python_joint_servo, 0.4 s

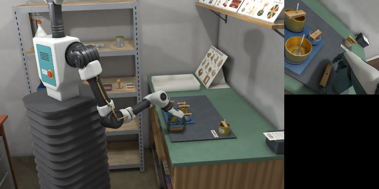R joints 5 14 92 -12 -70 46, 457 -383 39, 0 0 -100, 74 -67 0, 55, tips 14 -1 124, 15 93 125, 7 44 74, -10 40 66, -21 39 60. Torso joints 428. Base. Camera -765 -1285 850, 67 64 -37, 68 -73 -3
arm.servo_j([0.089, 0.243, 1.599, -0.207, -1.214, 0.798])
arm.gripper.move(0.055)
arm.move_thumb(0.014, -0.001, 0.124)
arm.move_index(0.015, 0.093, 0.125)
arm.move_middle(0.007, 0.044, 0.074)
arm.move_ring(-0.010, 0.040, 0.066)
arm.move_little(-0.021, 0.039, 0.060)
torso.move(0.428)
base.move(0.000, 0.000, 0.000)

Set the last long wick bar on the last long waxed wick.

arm.servo_j([0.084, 0.233, 1.558, -0.221, -1.169, 0.810])
arm.gripper.move(0.052)
arm.move_thumb(0.014, 0.001, 0.124)
arm.move_index(0.015, 0.092, 0.125)
arm.move_middle(0.006, 0.044, 0.074)
arm.move_ring(-0.010, 0.040, 0.065)
